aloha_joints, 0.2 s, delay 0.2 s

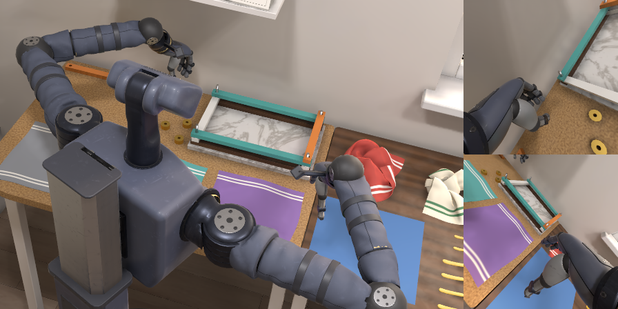R joints 96 83 -82 133 -86 63 -170, 405 -245 932, 0 0 -100, 74 67 0, 96, tips 15 -12 123, 21 106 124, 4 106 125, -13 107 122, -28 104 102. L joints 91 73 -86 106 72 -62 33, 560 355 896, 1 0 -100, -100 9 -1, 28, tips 15 -25 124, 21 -68 126, 4 -69 126, -13 -69 121, -28 -70 109. Torso joints 563. Base. Camera -675 -733 2144, 59 42 -69, 63 -77 8
[1.580, 1.268, -1.501, 1.854, 1.261, -1.080, 0.574, 0.30, 0.015, -0.025, 0.124, 0.021, -0.068, 0.126, 0.004, -0.069, 0.126, -0.013, -0.069, 0.121, -0.028, -0.070, 0.109, 1.674, 1.447, -1.435, 2.320, -1.502, 1.099, -2.967, 1.00, 0.015, -0.012, 0.123, 0.021, 0.106, 0.124, 0.004, 0.106, 0.125, -0.013, 0.107, 0.122, -0.028, 0.104, 0.102, 0.563, 0.000, 0.000, 0.000]

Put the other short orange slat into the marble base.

[1.553, 1.409, -1.473, 1.830, 1.215, -1.118, 0.657, 0.30, 0.015, -0.024, 0.124, 0.021, -0.068, 0.126, 0.004, -0.069, 0.126, -0.013, -0.069, 0.121, -0.028, -0.071, 0.109, 1.674, 1.447, -1.435, 2.320, -1.503, 1.099, -2.967, 1.00, 0.015, -0.012, 0.123, 0.021, 0.106, 0.124, 0.004, 0.106, 0.125, -0.013, 0.107, 0.122, -0.028, 0.104, 0.102, 0.563, 0.000, 0.000, 0.000]
